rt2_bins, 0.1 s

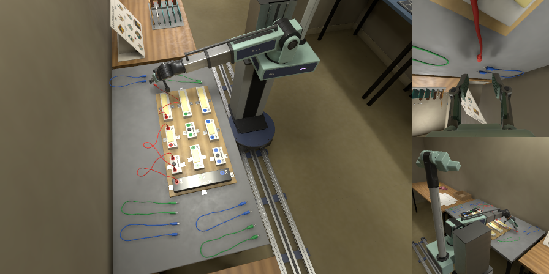R -59 -746 70, -58 -35 -73, 49 -87 3, 49. Base. Camera 1033 -663 1096, -50 12 -86, 22 98 0

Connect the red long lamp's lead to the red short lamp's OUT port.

0 128 128 128 128 128 128 125 128 128 128
